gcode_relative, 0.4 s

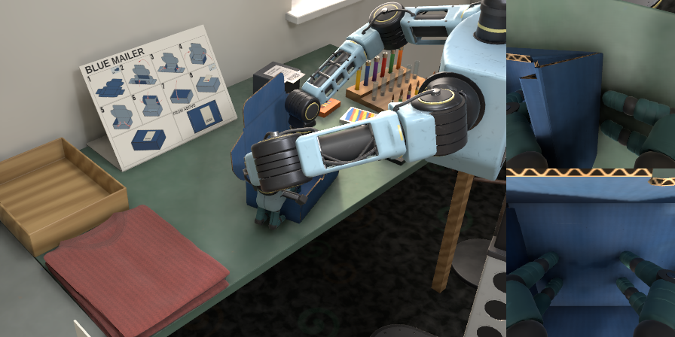R 453 -33 815, 0 0 -100, -2 100 0, 70, tips 19 -45 129, 19 41 129, -19 41 129, -19 -44 129. L 434 108 806, 0 -42 -91, -2 91 -42, 19, tips 19 19 109, 19 -16 107, -19 -17 107, -19 19 109. Base. Camera -128 1197 1807, 41 -70 -58, -86 -51 0

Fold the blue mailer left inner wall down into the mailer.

T1 G91 G1 X0.0 Y0.0 Z0.0 A0.0 B0.0 C0.0 S54.9
T1 M100 (thumb) 0.0 1.1 0.2
T1 M100 (index) 0.0 0.8 0.9
T1 M100 (middle) 0.0 2.4 0.3
T1 M100 (ring) 0.0 1.0 -0.2
T2 G91 G1 X0.0 Y0.0 Z0.0 A0.0 B0.0 C0.0 S22.4
T2 M100 (index) 0.0 -3.5 1.7
T2 M100 (middle) 0.0 -2.9 1.8
